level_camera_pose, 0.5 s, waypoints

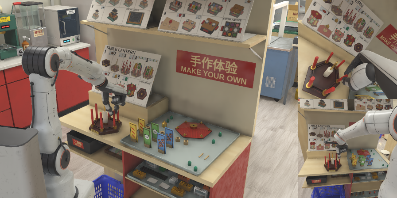R -184 708 1493, 1 100 1, 68 -2 73, 0, tips 22 51 176, 23 81 178, 10 64 89, -15 61 79, -31 59 72. Base. Camera 831, 0 39 92, 100 0 0
R454677623501600501568498573000t500500500i500500500m500500500r500500500l500500500 B500500500

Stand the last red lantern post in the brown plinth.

R454677623501600501569498573005t501497500i500504500m500500501r500500501l500499501 B499500500
